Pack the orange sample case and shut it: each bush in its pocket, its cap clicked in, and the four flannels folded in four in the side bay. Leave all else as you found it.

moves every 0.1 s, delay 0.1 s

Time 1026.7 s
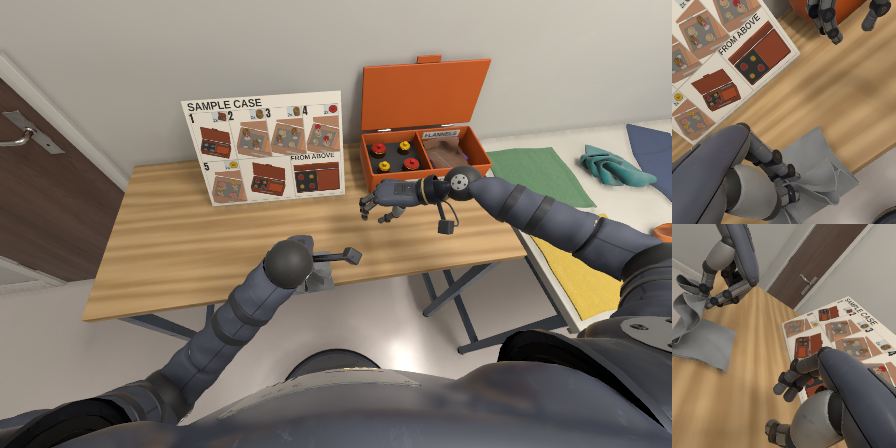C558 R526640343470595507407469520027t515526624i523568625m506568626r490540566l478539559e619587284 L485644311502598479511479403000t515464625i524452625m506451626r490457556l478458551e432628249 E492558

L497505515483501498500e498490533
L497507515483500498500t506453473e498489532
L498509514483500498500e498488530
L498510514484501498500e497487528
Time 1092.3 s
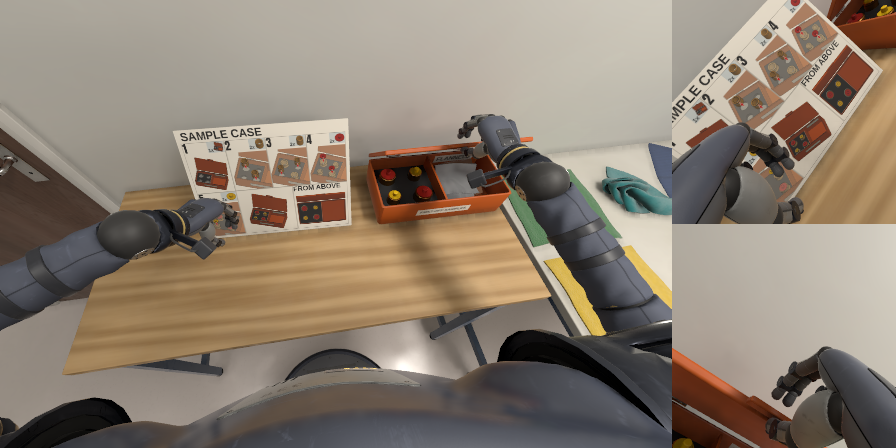C558 R579607374491575565490434575018t515528625i523561625m506561625r490540566l479539560e617605252 L438630326503600508470509405030t515476624i524431625m506431625r490459566l479460559e369577246 E492558

R500502498t500504500
Rt500504499
Rt500505499
hold
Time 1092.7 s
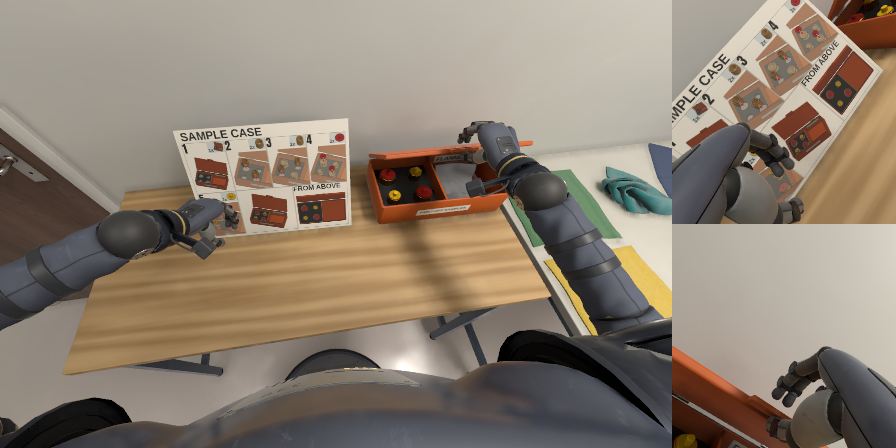C558 R579608373491575566489433574016t515530625i523561625m506561625r490540566l479539560e617605251 L438630326503600508470509405030t515476624i524431625m506431625r490459566l479460559e369577245 E492558

Rt500504499
R500502498501500501500
R501507495503500501500
R501512491504500500500
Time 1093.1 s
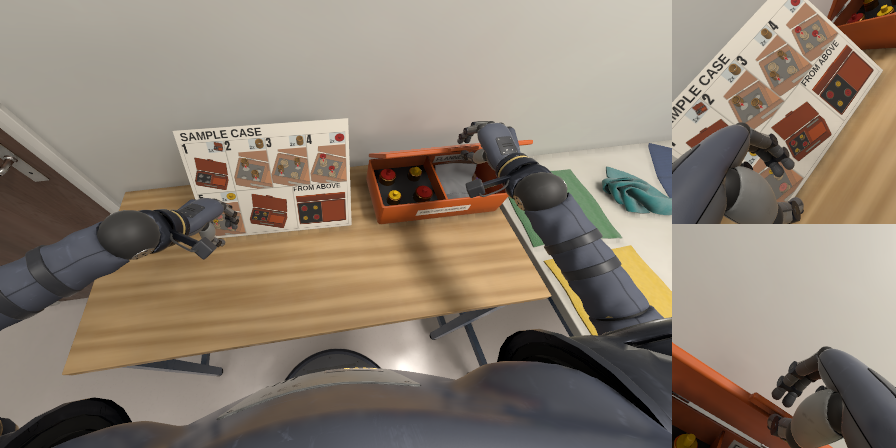C558 R579609372490574567490433573013t515533624i523561625m506561625r490540566l479539560e615607249 L438630326503600508470509405030t515476624i524431625m506431625r490459566l479460559e369577245 E492558

R502515488505500500500
R502516487506500501500
R502517488506500501500
R502517489506500501500
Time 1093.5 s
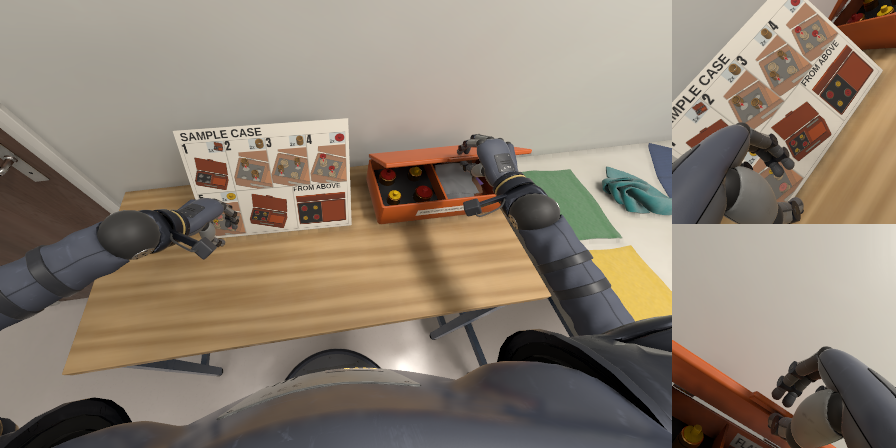C558 R580615368490568572490427568013t515533624i523561625m506561625r490540566l479539560e610611240 L438630326503600508470509405030t515476624i524431625m506431625r490459566l479460559e369577246 E492558

R501518489507500501500t500501499
R501518490507500501500
R501519491506500501500
R501518491506500501500t501501500
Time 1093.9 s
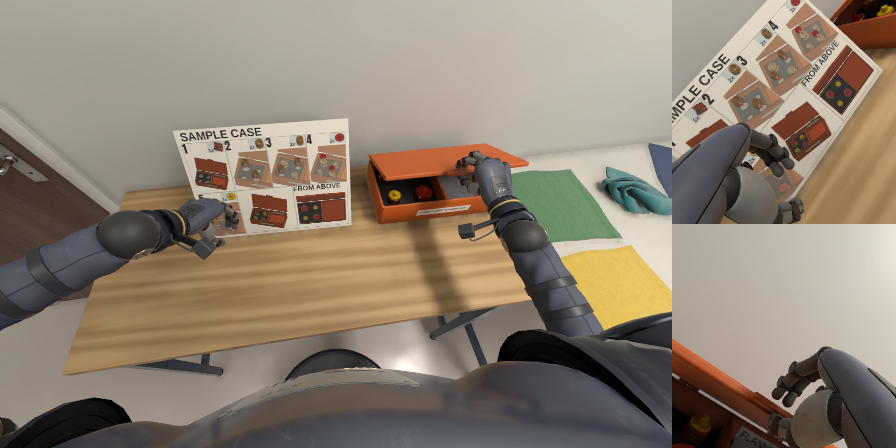C558 R580622364489561579491421560014t515533624i523561625m506561625r490540566l479539560e603616233 L438630326503600508470509405030t515476624i524431625m506431625r490459566l479460559e369577245 E492558

R501519492506500501500
R501519493506500501500
R500520494506500501500
R500519495505500501500
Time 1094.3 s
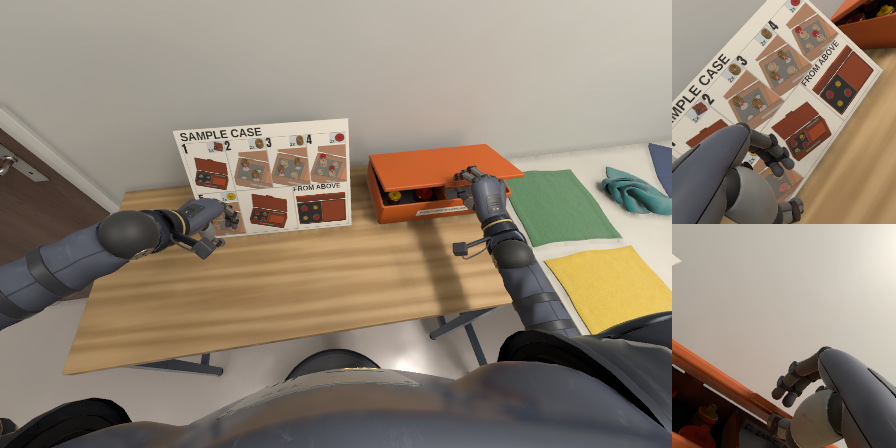C558 R581630360488554584493416553014t515532624i523561625m506561625r490540566l479539560e596619229 L438630326503600508470509405030t515476624i524431625m506431625r490459566l479460559e369577245 E492558

R501516496505500501500t500502500
R501511497
R500505499
hold
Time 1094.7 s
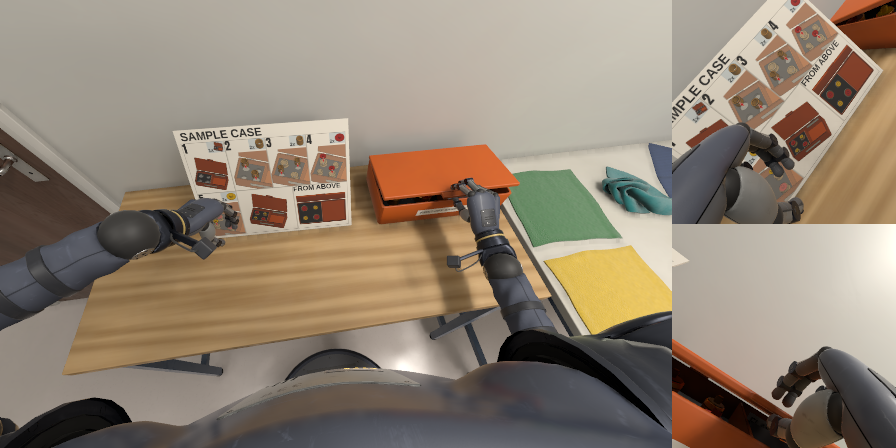C558 R581636359488549587493413548015t515532625i523561625m506561625r490540566l479539560e593621228 L438630326503600508470509405030t515476624i524431625m506431625r490459566l479460559e369577245 E492558

hold
R500504499502500500500
R500508498503500500500
R500510498503500500500
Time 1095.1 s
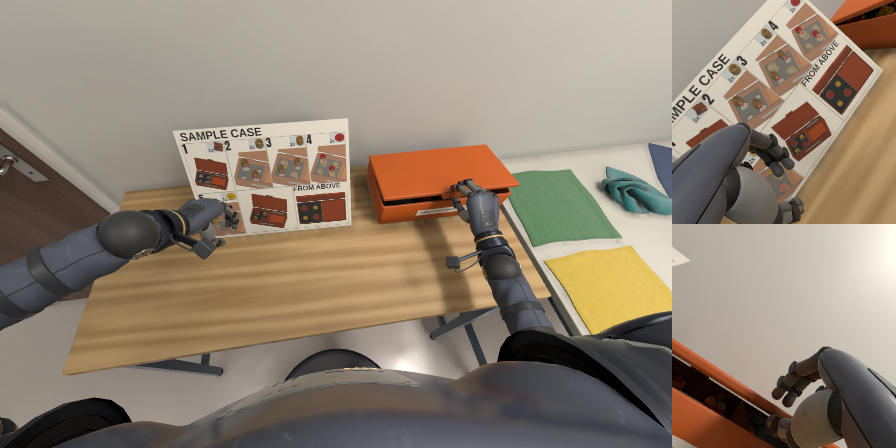C558 R581637359488547587493412547014t515532625i523561625m506561625r490540566l479539560e592621229 L438630326503600508470509405030t515476624i524431625m506431625r490459566l479460559e369577245 E492558

R500510499503500500500
R500510499503500501500
R500510499503500501500
R500510499t500503499
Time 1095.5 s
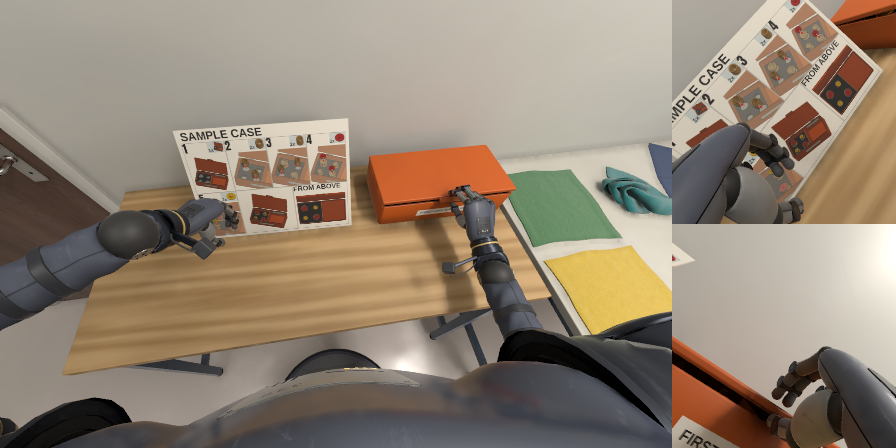C558 R581641358487543589494410543014t515532625i523561625m506561625r490540566l479539560e589623230 L438630326503600508470509405030t515476624i524431625m506431625r490459566l479460559e369577245 E492558

R500509499502500500500
R500505499t500501499
Rt500499500
R500502500
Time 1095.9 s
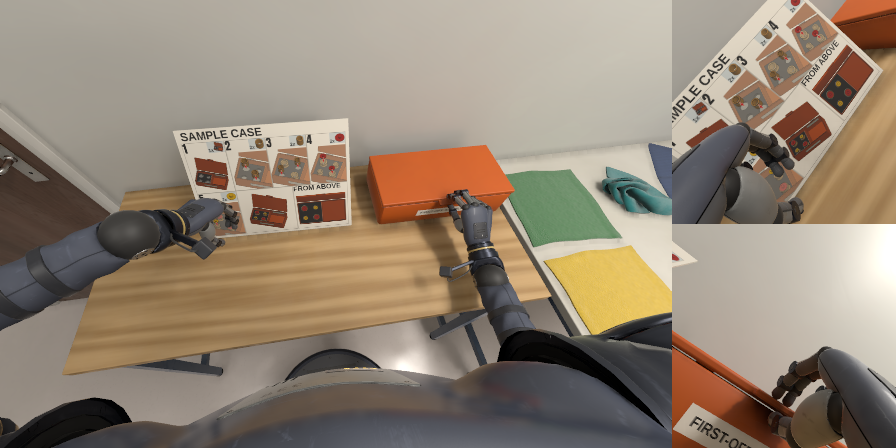C558 R581644358487541590494409540013t515534624i523562625m506562626r490540566l479539560e588623231 L438630326503600508470509405030t515476624i524431625m506431625r490459566l479460559e369577246 E492558

Rt500498500i501499500
hold
R500503500t500499500
R500504500t500500501i500498500m501498499
R500505501
R500505501i499497500m500497499
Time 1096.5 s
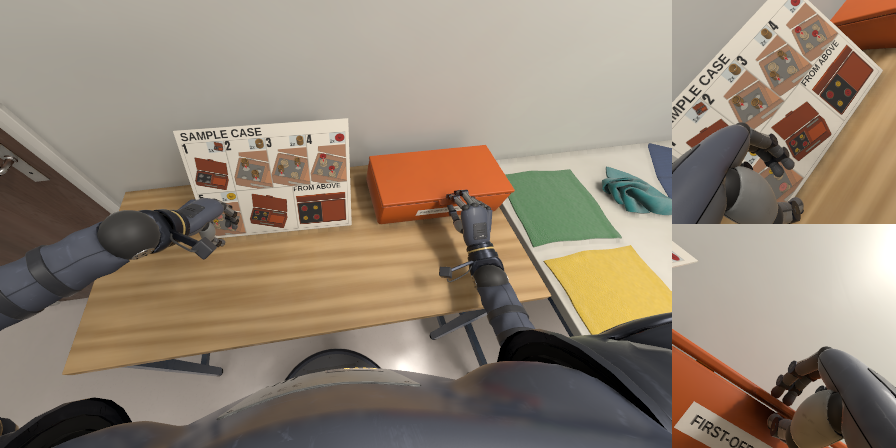C558 R581644358487540591494408540016t515532624i525563626m507563626r490540566l479539560e588623231 L438630326503600508470509405030t515476624i524431625m506431625r490459566l479460559e369577246 E492558

R500505501i499496500m500496499
Ri499495499
R500505501m500495499
Rm499495498
Ri499494498m499494498
hold
R500505500t500496500i499498498m500498498 Lt500504500i500496500m500496500
R501504498t500488500i499507499m500507499 L501500499t500513500i500487500m500487500
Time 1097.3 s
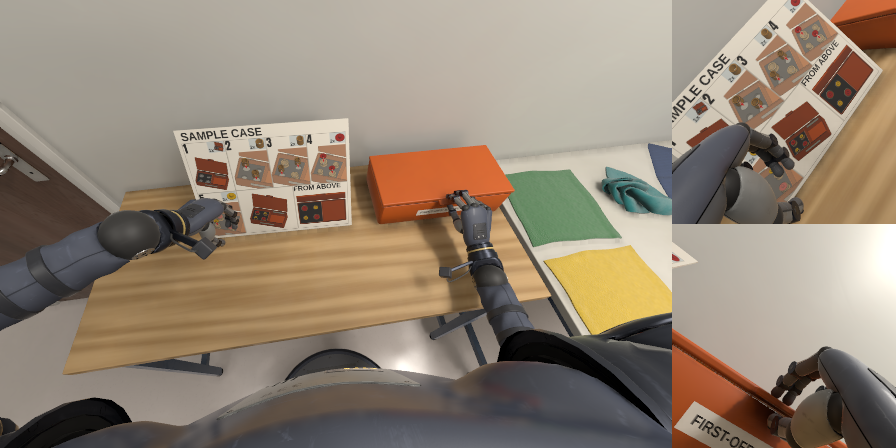C558 R581644358487540591494408539015t515532625i524563626m506563626r490540566l479539560e588623231 L438630326503600508470509405030t515476624i524430625m506431625r490459566l479460559e370577246 E492558

R501502494t500480500i500517499m500518499 L501500497t500520500i500480500m500479500
R502500488t500475499i499526498m499527498 L501500494t500525500i500475500m500475500
R503498482t500473500i499531499m500531499 L501499491t500525499i500476499m500475500
R502498478t500473498i499526500m500527500 L501499489t500518498
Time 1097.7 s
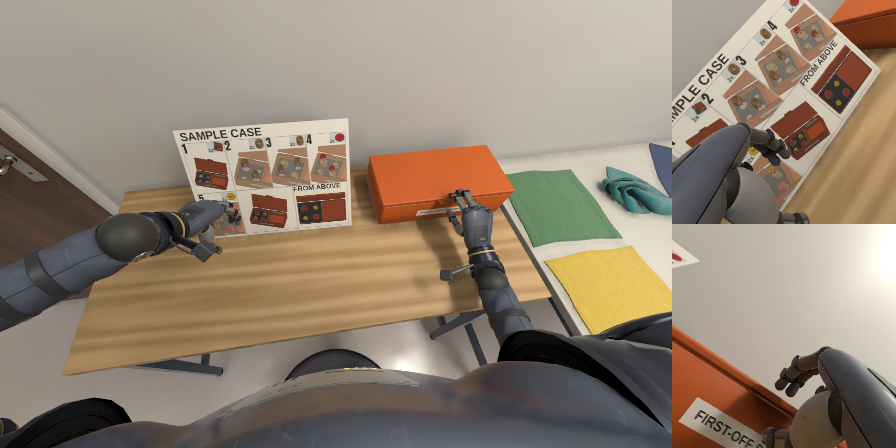C558 R582645354487541590494409541059t515510625i523584625m506585624r490540566l479539560e589622226 L438630324503600508470509405078t515499625i524406626m507406625r490459566l479460559e369576244 E492558

R502497476t500482498i500514500 L502500488i500493498
R502494474m500507501 L502499488
R501491471i501501499 L501498488
R500489470 L502498487
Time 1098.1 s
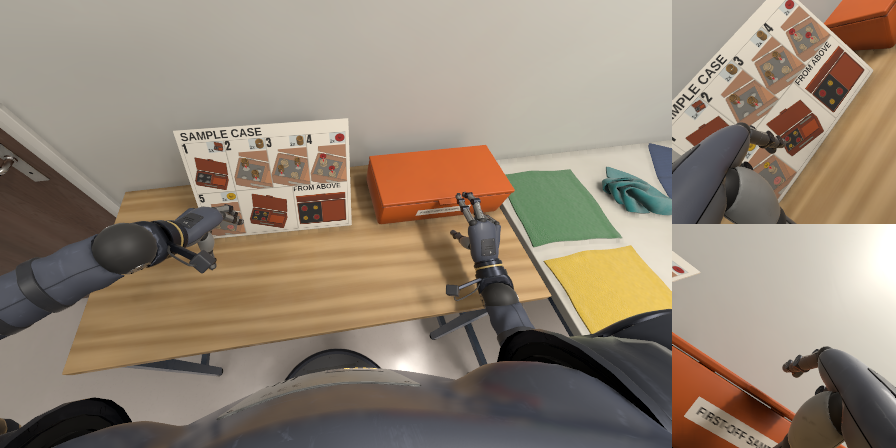C558 R583643344487541590494409541096t515488623i523601626m506607625r490540566l479539560e589618216 L439630319503600508470509405096t515512623i524398626m507394625r490459566l479460559e368575241 E492558

R500489470 L502498487
R499491475 L501498489
R500494482 L501499492
R500497491
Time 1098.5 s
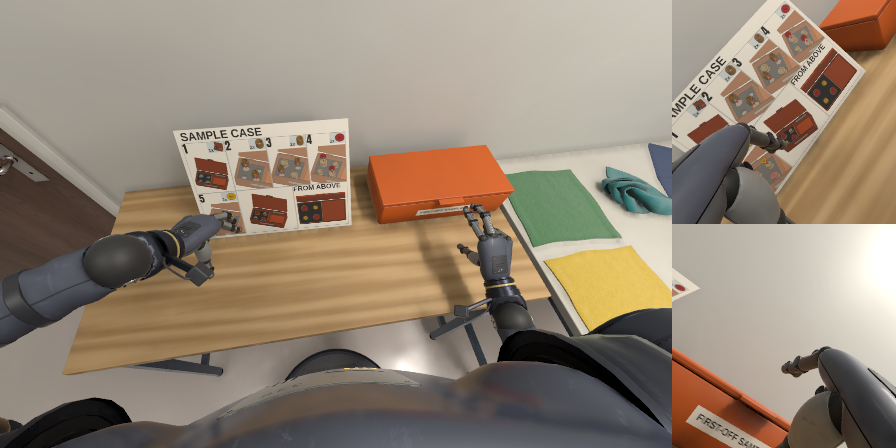C558 R582639332487541590494409541096t515488623i523601626m506606625r490540566l479539560e588613206 L440629315503600508470509405096t515513623i524399626m507394625r490459566l479460559e367573239 E492558

hold
L500500500
hold
hold
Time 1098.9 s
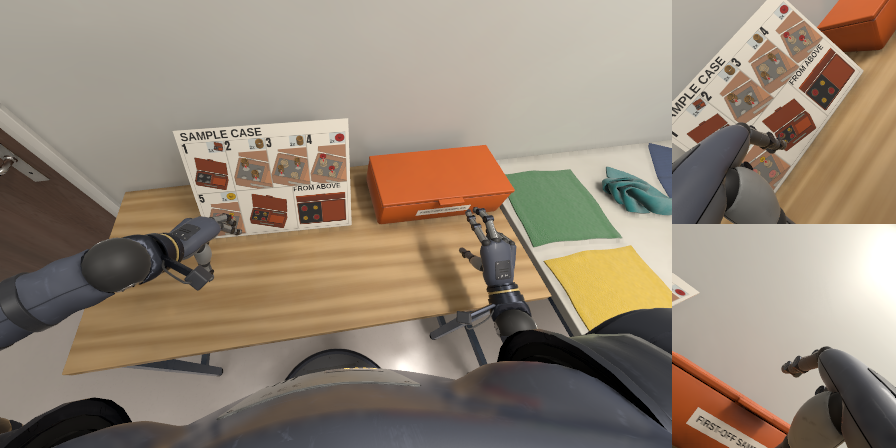C558 R582638331487541590494409541096t515488623i523601626m506606625r490540566l479539560e588613205 L440629314503600508470509405096t515513623i524399626m507394625r490459566l479460559e367573238 E492558

hold
hold
hold
hold
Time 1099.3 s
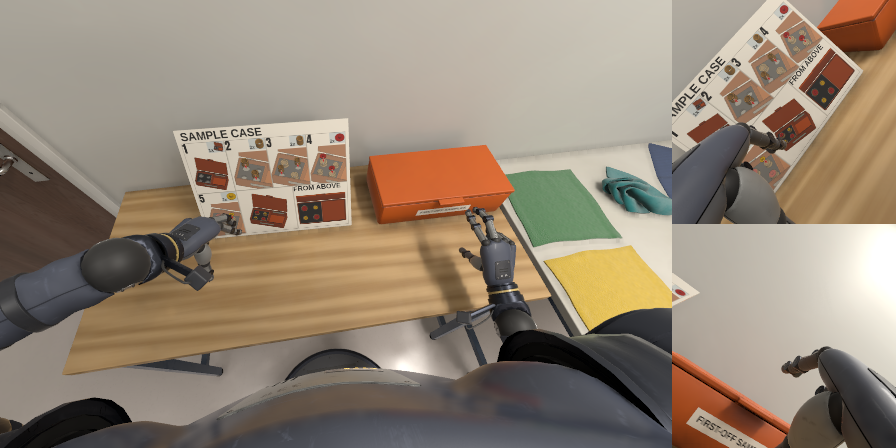C558 R582638331487541590494409541096t515488623i524602626m506606625r490540566l479539560e588613205 L440629314503600508470509405096t515513623i524399626m507394625r490459566l479460559e367573238 E492558

hold
hold
hold
hold
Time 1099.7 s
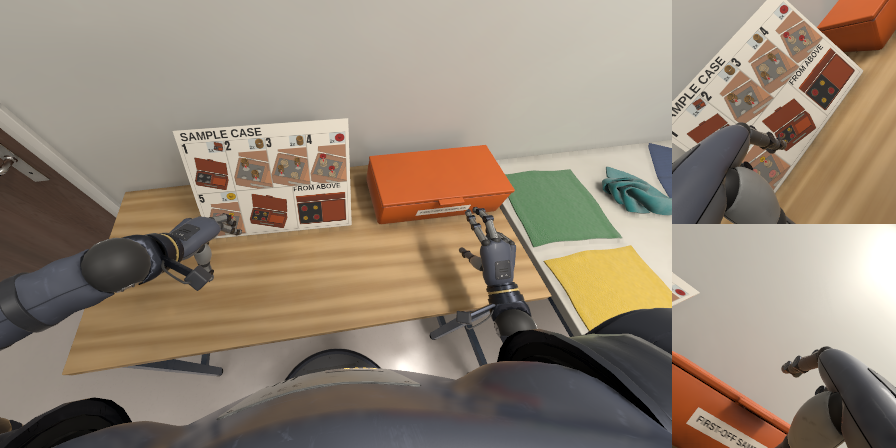C558 R582638331487541590494409541096t515488623i524602626m506606625r490540566l479539560e588613205 L440629314503600508470509405096t515513623i524399626m507394625r490459566l479460559e367573238 E492558

done
